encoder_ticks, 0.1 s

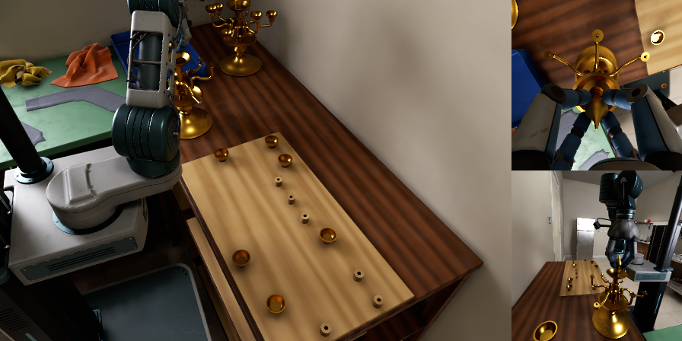R joints -2 -59 34 56 -72 90 -78, 362 402 292, 0 0 -100, -86 -51 0, 29, tips 0 -24 158, 24 0 158, 0 24 158, -24 0 157. Torso joints 590. Base. Camera 223 -656 853, 24 65 -72, 94 -35 -1
2024,1376,2439,2681,1230,3071,1165,29,0,-24,158,24,0,158,0,24,158,-24,0,157,590,0,0,2048

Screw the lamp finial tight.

2045,1348,2439,2681,1278,3070,1249,10,0,-11,152,5,0,149,0,6,149,-8,0,149,590,0,0,2048
